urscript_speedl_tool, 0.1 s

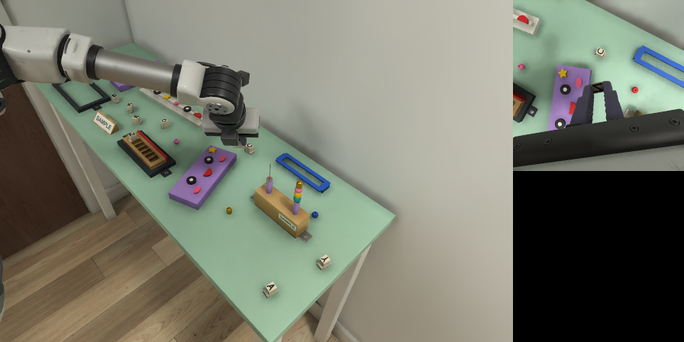R -37 513 610, 9 88 47, 99 -5 -10, 17. Base. Camera 629, 1 71 70, 100 -1 0

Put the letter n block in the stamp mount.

speedl(in_tool([0.089, -0.266, 0.043, 0.33, 0.10, -0.71]), a=5)
rq_move(255)
set_base([0.000, 0.000, 0.00])
